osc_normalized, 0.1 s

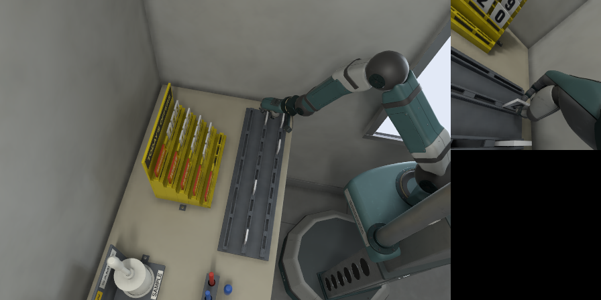R 530 320 45, 18 -4 -98, 72 69 10, 5, tips 15 33 124, 16 61 125, 6 44 74. Base. Camera -200 691 1245, 45 -13 -88, -22 -98 3

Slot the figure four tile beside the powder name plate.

[0.002, 0.002, -0.010, 0.000, 0.000, 0.000, 0.99, 0.000, 0.000, 0.000, 0.000, 0.000, 0.000, 0.000, 0.000, 0.000, 0.000, 0.000, 0.000]
